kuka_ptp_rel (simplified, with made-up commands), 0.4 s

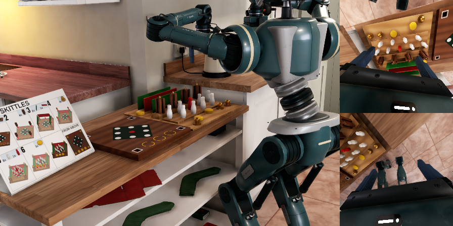R joints 119 41 -93 109 -64 98 -111, 389 -150 1048, 0 0 -100, 0 -100 0, 110. L joints 108 42 -88 112 -72 98 -108, 392 143 999, 0 0 -100, 0 100 0, 110. Torso joints 308. Base. Camera -1104 1080 1295, 85 -43 -30, -46 -89 -4

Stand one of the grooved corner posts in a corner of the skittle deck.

L: PTP_REL {A1 0.72, A2 5.20, A3 -0.06, A4 3.79, A5 0.64, A6 0.55, A7 6.70}
L: GRIP(70.0)
